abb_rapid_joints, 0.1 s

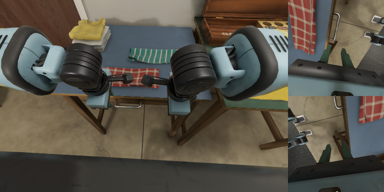R joints 122 28 -92 126 78 -90 8, 411 -78 858, 19 -1 -98, 98 0 19, 34. L joints 122 40 -95 129 74 -86 1, 429 140 846, 22 1 -98, -98 -1 -22, 34. Torso joints 341. Base. Head 3 57. Camera 205 4 1228, 54 3 -84, 5 -100 0
T_ROB_R: MoveAbsJ [121.8,28.4,-92.2,126.0,77.9,-90.2,7.6], vmax, fine, tool0;
T_ROB_R: g_MoveTo 33.9;
T_ROB_L: MoveAbsJ [122.2,40.2,-95.4,129.2,74.3,-86.2,0.5], vmax, fine, tool0;
T_ROB_L: g_MoveTo 34.0;
Set_torso [341.1];
Set_base [0.0,0.0,0.0];
Set_head [2.9,57.2];

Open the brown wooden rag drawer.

T_ROB_L: MoveAbsJ [120.1,36.4,-96.9,128.0,69.5,-85.9,3.7], vmax, fine, tool0;
T_ROB_L: g_MoveTo 31.0;
Set_base [0.2,-0.1,0.0];
